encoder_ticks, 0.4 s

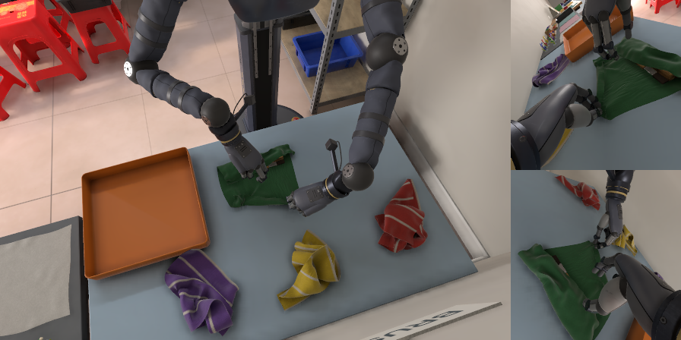R joints 2 37 -25 118 31 -65 7, 434 -183 63, -3 0 -100, 87 49 -2, 56, tips 15 11 124, 24 82 126, 7 83 126, -10 40 66, -21 39 60. L joints 59 -2 -78 33 102 -59 -68, 561 -71 21, -13 0 -99, -1 100 0, 0, tips 20 -53 122, 23 -69 125, 6 -55 124, -10 -43 56, -22 -42 50. Torso joints 765. Base. Camera 829 -262 847, -44 10 -89, 28 96 -3
2075,2471,1769,3392,2406,1304,2132,56,15,11,124,24,82,126,7,83,126,-10,40,66,-21,39,60,2723,2022,1161,2420,3204,1380,1274,0,20,-53,122,23,-69,125,6,-55,124,-10,-43,56,-22,-42,50,765,0,0,2048

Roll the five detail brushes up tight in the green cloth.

2153,2560,1750,3298,2655,1374,1879,56,15,11,124,24,82,125,7,83,125,-10,40,66,-21,39,59,2723,2022,1162,2419,3204,1380,1273,0,17,-60,118,23,-66,124,5,-50,122,-11,-43,55,-21,-41,51,765,0,0,2048
